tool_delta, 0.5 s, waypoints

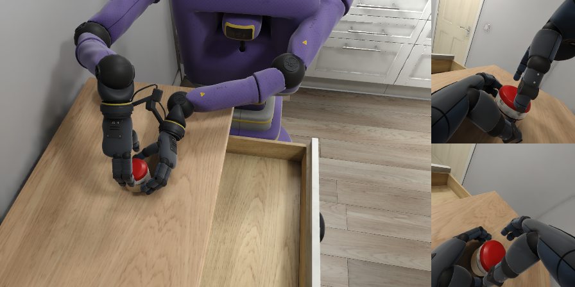R -199 616 426, -1 100 1, -7 1 -100, 76, tips 17 -4 106, 26 87 107, 7 87 107. L -190 670 432, -77 41 -49, -52 4 85, 72, tips 16 2 106, 26 -85 107, 7 -85 107. Camera 1575, -2 79 61, 100 2 0

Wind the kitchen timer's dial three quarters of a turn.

R501499518500500500489t500504501i500495500m500495500 L500500500500500500488t500494500i500507500m500507500
